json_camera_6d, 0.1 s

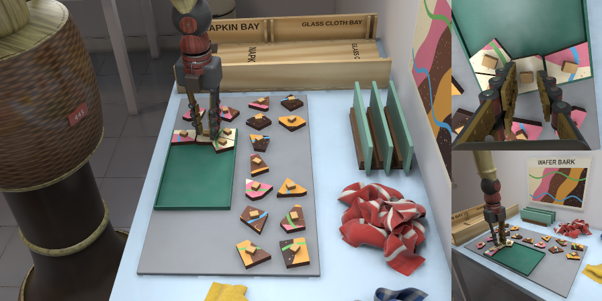R -45 -55 1203, 8 77 64, -95 -12 27, 26. Camera 768, -9 -77 -64
{"arm": {"position": [-0.045, -0.055, 1.203], "rotation": [-0.289, 0.629, -0.722, -0.954, -0.124, 0.274], "gripper": 0.026}}

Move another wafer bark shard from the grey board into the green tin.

{"arm": {"position": [-0.043, -0.072, 1.199], "rotation": [-0.256, 0.635, -0.729, -0.962, -0.094, 0.256], "gripper": 0.022}}
